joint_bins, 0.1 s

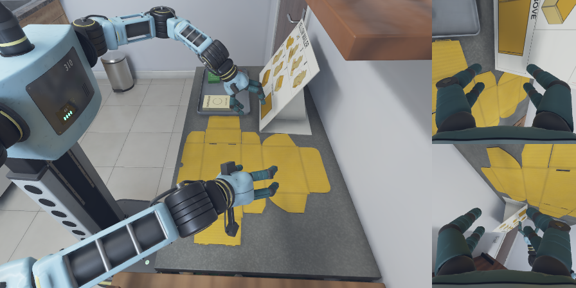R joints 80 59 -84 97 -68 33 28, 602 -141 1038, 50 70 -51, -85 30 -42, 72, tips 19 -44 131, 19 44 132, -19 44 132, -19 -44 132. L joints 82 54 -88 104 -124 67 57, 596 230 969, 56 1 -83, 83 1 56, 72, tips 19 44 131, 19 -44 131, -19 -44 131, -19 44 131. Torso joints 706. Base. Camera 564 -476 1494, -10 69 -72, 99 11 -4

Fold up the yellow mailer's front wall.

140 110 113 118 102 154 143 163 128 128 128 128 128 128 128 128 128 128 128 128 127 125 123 122 126 122 129 164 128 128 128 128 128 128 128 128 128 128 128 128 128 128 128 128
